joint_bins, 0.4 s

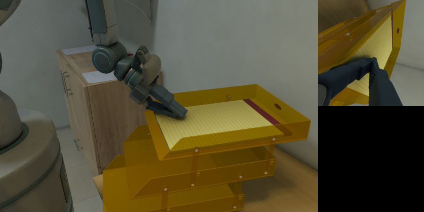R joints -21 38 138 -107 54 -80, 487 -32 212, 53 -63 -57, 17 -58 79, 0. Torso joints 255. Camera 143 -607 546, 40 82 -42, 89 -46 -4

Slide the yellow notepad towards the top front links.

126 130 125 138 129 126 0 128
